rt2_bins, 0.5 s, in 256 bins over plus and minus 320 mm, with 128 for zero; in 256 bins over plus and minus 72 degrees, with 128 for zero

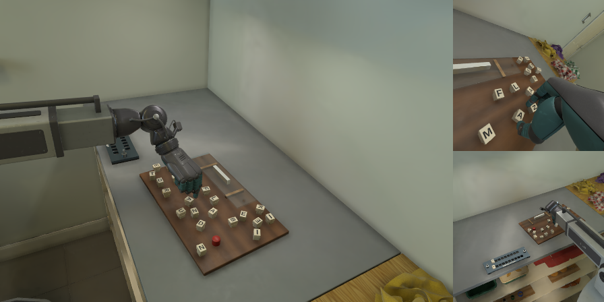R 643 -269 63, -1 1 -100, 25 -97 -1, 15, tips 15 24 122, 16 72 123, 6 36 87, -8 31 78, -18 32 70. Base. Camera 217 -823 654, 60 59 -54, 72 -69 6

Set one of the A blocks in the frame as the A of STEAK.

0 128 127 127 128 128 127 213 128 128 128 128 128 128 128 128 128 128 128 128 128 128 128 128 128 128
